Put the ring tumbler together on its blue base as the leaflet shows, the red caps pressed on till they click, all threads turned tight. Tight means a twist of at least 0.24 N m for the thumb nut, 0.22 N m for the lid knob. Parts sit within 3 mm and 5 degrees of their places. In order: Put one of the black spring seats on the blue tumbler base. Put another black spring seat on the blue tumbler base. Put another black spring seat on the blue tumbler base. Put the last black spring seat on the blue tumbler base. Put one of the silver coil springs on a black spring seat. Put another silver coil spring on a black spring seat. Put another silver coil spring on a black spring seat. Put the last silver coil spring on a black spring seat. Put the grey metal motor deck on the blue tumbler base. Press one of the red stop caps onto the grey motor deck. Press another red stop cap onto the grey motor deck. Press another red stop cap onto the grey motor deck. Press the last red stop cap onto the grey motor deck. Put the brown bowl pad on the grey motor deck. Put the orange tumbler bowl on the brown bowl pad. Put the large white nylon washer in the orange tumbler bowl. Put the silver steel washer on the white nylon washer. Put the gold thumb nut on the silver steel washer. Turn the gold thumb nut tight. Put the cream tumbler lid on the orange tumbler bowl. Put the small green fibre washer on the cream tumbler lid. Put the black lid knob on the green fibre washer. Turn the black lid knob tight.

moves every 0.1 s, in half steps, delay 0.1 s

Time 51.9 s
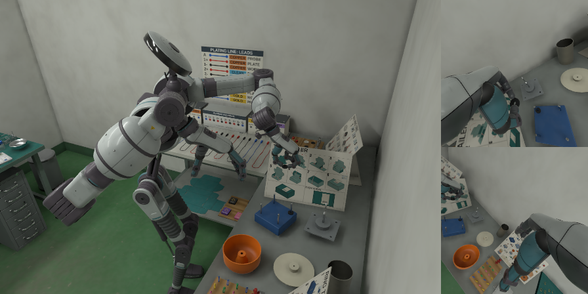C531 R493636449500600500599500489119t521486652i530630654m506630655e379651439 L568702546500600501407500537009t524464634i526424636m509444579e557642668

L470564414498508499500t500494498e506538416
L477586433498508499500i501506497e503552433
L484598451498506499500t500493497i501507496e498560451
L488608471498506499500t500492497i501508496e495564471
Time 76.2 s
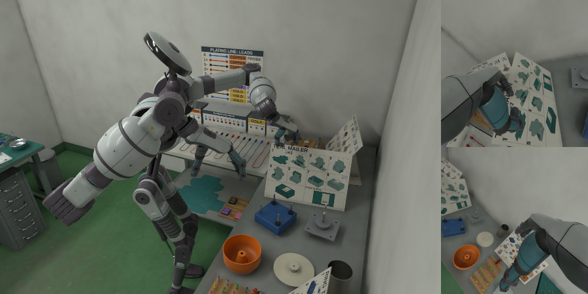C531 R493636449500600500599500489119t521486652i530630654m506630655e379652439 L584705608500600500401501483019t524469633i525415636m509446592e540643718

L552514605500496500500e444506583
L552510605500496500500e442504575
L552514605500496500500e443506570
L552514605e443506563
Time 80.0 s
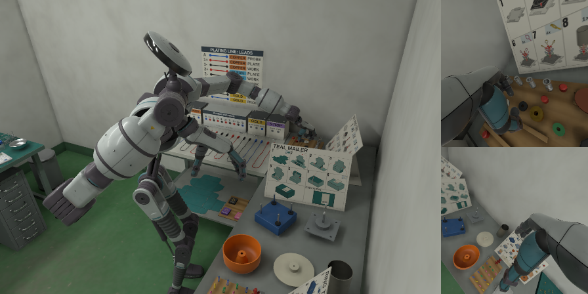C531 R493636449500600500599500489119t521486652i530630654m506630655e379652439 L641769723500600500405500468019t524469633i525415636m509446592e515666744

L504538493
L500536496
L501528498
L500518500
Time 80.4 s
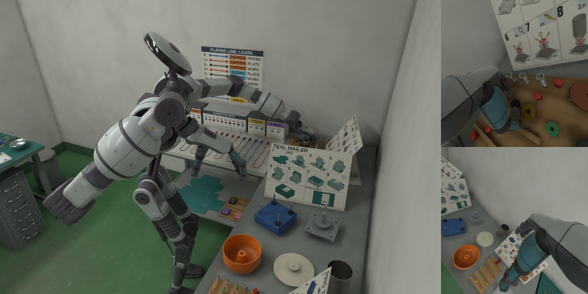C531 R493636449500600500599500489119t521486652i530630654m506630655e379652439 L642776722500600500405500469019t524469633i525415636m509446592e517670742

L499512502
hold
L500504500
Li500499500
hold
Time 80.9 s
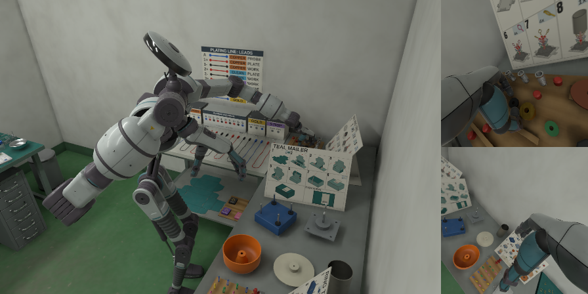C531 R493636449500600500599500489119t521486652i530630654m506630655e379652439 L642777722501600500405500468019t524469633i526415635m509446592e517670742

Lt500498500i500501500
Lt500495500i500504500
hold
Li500504501
Li500504501
Lt500497500i500504501
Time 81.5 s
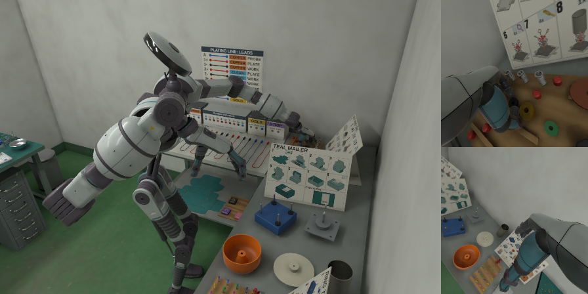C531 R493636449500600500599500489119t521486652i530630654m506630655e379652439 L642777722500600500405500469013t524466633i526419635m509446592e517670742

Li500505500
Lt500497500i500505500
Lt500501499i500501499
Lt501498498i501503498m500500498
Lm500500497
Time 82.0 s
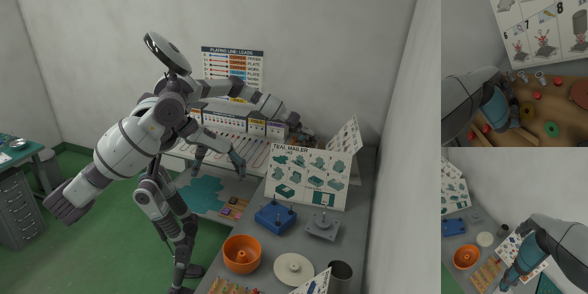C531 R493636449500600500599500489119t521486652i530630654m506630655e379652439 L642777722501600500405500469010t524465633i526422635m509446592e517670742

Lt501497499i501504499m500500496
Lm500500496
Li500504499
hold
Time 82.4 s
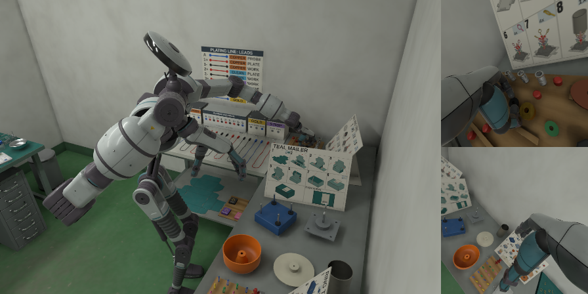C531 R493636449500600500599500489119t521486652i530630654m506630655e379652439 L642777722501600500405500469010t525464633i527422635m509446588e517670742

hold
L500498500
L500492500
L500484500
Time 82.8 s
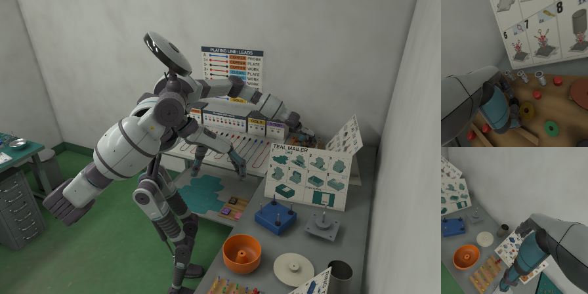C531 R493636449500600500599500489119t521486652i530630654m506630655e379652439 L642777722500600500405500469009t525464633i526423635m509446587e517670742

L500478500t499496499i501505498m500500498
L500468500t499495499m500500497
L500458500m500500496e495476511
L500442500m500500496e490468515
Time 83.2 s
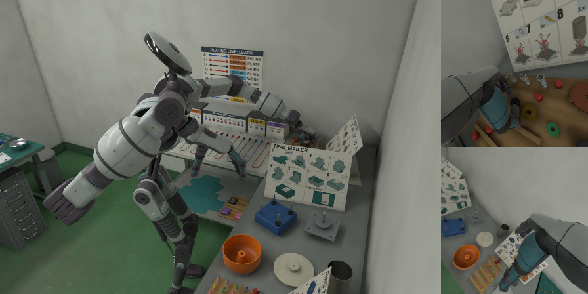C531 R493636449500600500599500489119t521486652i530630654m506630655e379652439 L642772722501600500405501468009t524464633i527424635m509446585e516667744

L500426500e485464519
L499406502i500504499m500499497e482460521
L498394499e480456523
L499384497500502500500t501495498i501505499m500499498e482456521
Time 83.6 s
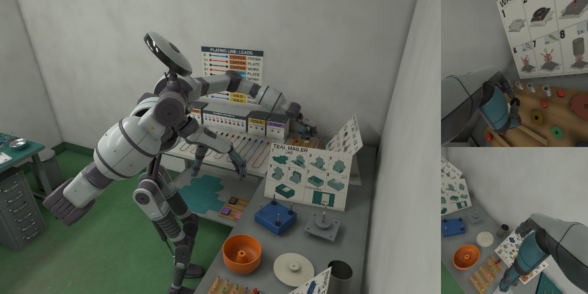C531 R493636450500600500599500489119t521486652i530630654m506630655e379651439 L642756722501600500405501468009t524464634i526424635m509445581e512659748

L497388493500506500500t501494497i501506497e480460520
L493384486500508500500t501493497i501507497e477460521
L484392473501510503500t501492497e479462518
L475398458501510503500t501491496i502508496e480466516
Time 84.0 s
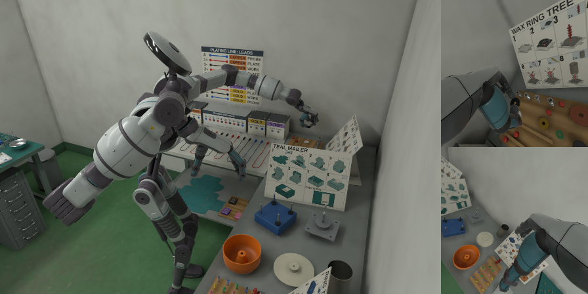C531 R493636449500600500599500489119t521486652i530630654m506630655e379652439 L640732720502600500404502472009t524464633i526424636m509445579e507651752

L468404442499510502500e481470514
L459424426499510502500t501490496i502509496m500500499e482476513
L452442415499510502500e487482509
L449460405499510502500e495488504
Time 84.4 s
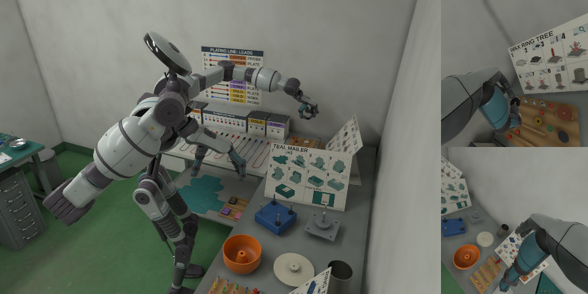C531 R493636449500600500599500489119t521486652i530630654m506630655e379652439 L633714708501600500402501479009t524464633i527424636m509445579e504646755

L445474401499508502500e500492500
L443486399501510503500e504496498
L444486398500510500500e509494494
L443494397499510502500e513496491
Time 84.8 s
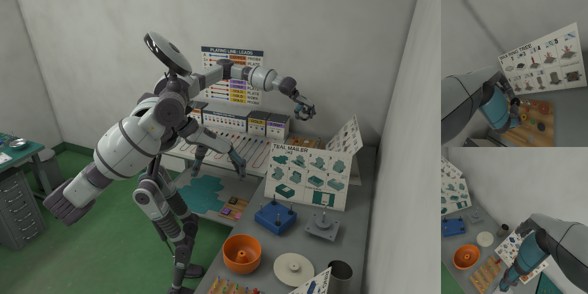C531 R493636449500600500599500489119t521486652i530630654m506630655e379652439 L622709688501600500401501486009t524464633i527424636m509445578e504645755

L443494397499510502500e518498487
L444492398501510503500e525496483
L443496397501510503500e529496481
L443496397499510502500e531498477
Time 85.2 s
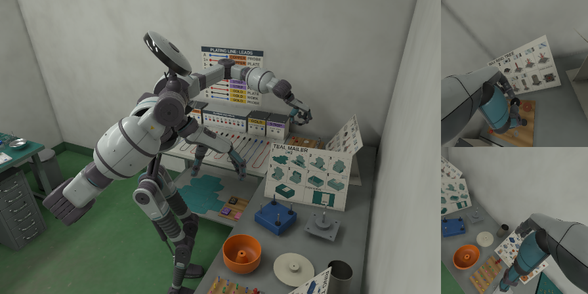C531 R493636450500600500599500489119t521486652i530630654m506630655e379652439 L611708667501600500400501492009t524464633i527424636m509445578e508644752

L444490398500510500500e533496474
L443490399499508502500e538496470
L442494398499508502500e543496463
L443494399499510502500e545496460
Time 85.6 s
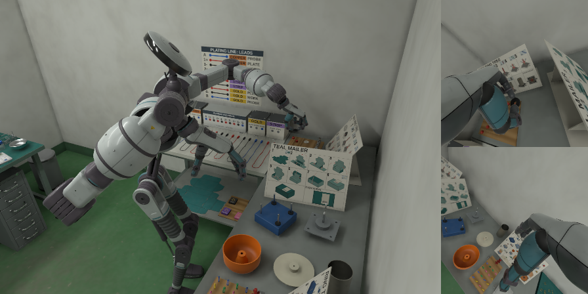C531 R493636449500600500599500489119t521486652i530630654m506630655e379652439 L599706646501600500400501498009t524464633i527424636m509445578e516644746

L444492398500510500500e549494453
L443498399501510503500e554496449
L444492398500510500500e556494443
L443492399500510500500e555494440
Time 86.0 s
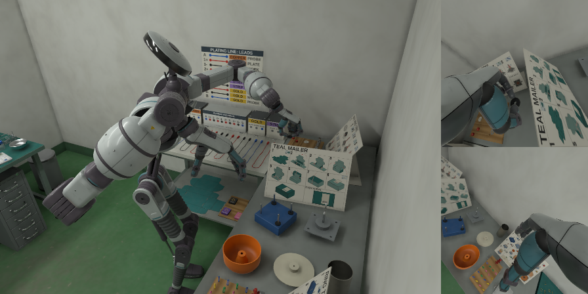C531 R493636449500600500599500489119t521486652i530630654m506630655e379652439 L588705625501600500400501505009t524464633i527424636m509445578e526642736

L443490399500510500500e556494431
L442492398499510502500e556494424
L444492398499510502500e556494420
L444494398501510503500e556494412
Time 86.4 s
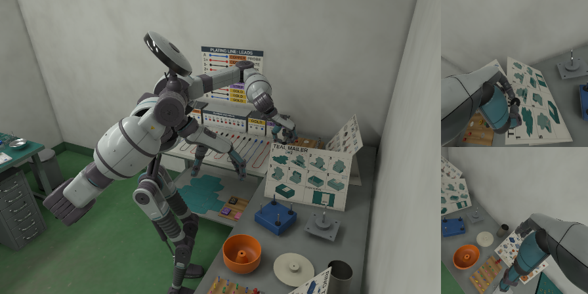C531 R493636450500600500599500489119t521486652i530630654m506630655e379651439 L576703604501600500401501512009t524464633i527424636m509445578e538641721

L444494398502510501500e554494409
L444492398500510500500e550494404
L443492399500510500500e546494399
L443496399499510502500e543498397
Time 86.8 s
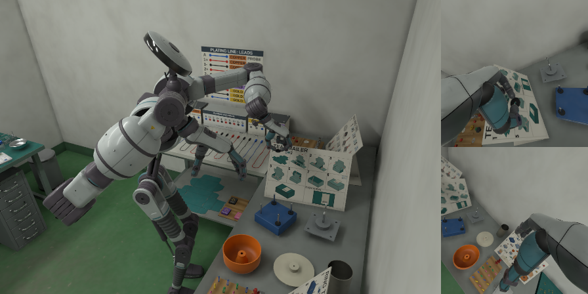C531 R493636449500600500599500489119t521486652i530630654m506630655e379652439 L564702583500600500402500519009t524464633i527424636m509445578e549640701

L443496399500510500500e538496393
L443512399500508500500e534506388
L444524402500510500500e528514390
L449546410499510502500e520530399
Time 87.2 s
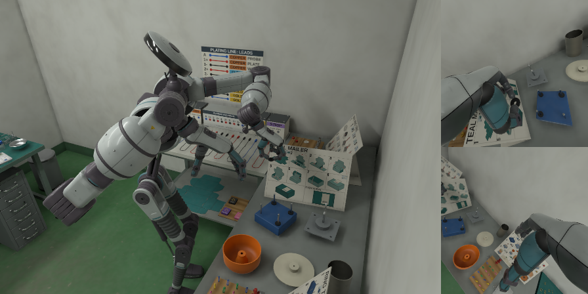C531 R493636450500600500599500489119t521486652i530630654m506630655e379652439 L554701565501600500403500525009t524464633i527424636m509445578e554640685

L456564420497510501500e514540412
L465584437498510499500e508552429
L474600455498510499500e502562449
L484606473497510501500e498566473
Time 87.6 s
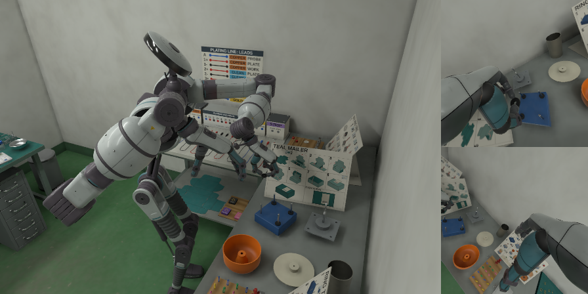C531 R493636449500600500599500489119t521486652i530630654m506630655e379652439 L544717547500600501405500532009t524464633i527424636m509445578e558650663

L493608486497508501500e496564488
L496602495e493562496
L500584500498502499500e492552497
L501568503e493542500
